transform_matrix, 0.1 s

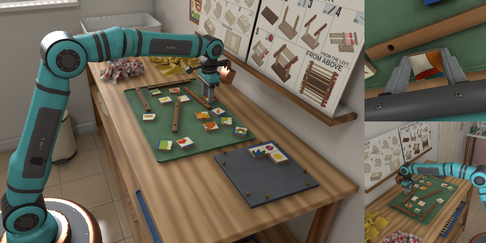R 855 -95 21, 0 0 -100, 27 96 0, 48. Camera 69 -945 646, 51 67 -55, 80 -61 0
matrix: -0.963 0.268 -0.003 0.855 0.268 0.963 -0.001 -0.095 0.003 -0.002 -1.000 0.021; gripper: 0.048

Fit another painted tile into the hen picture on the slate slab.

matrix: -0.963 0.269 -0.002 0.855 0.269 0.963 -0.001 -0.095 0.001 -0.002 -1.000 0.028; gripper: 0.046
